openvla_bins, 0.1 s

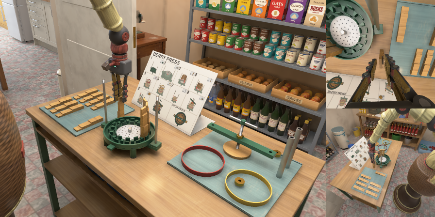R -188 -52 1197, -4 87 48, -83 -30 47, 24. Base. Camera 678, 4 -87 -48

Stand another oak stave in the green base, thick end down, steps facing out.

128 128 128 128 128 128 1 128 128 128
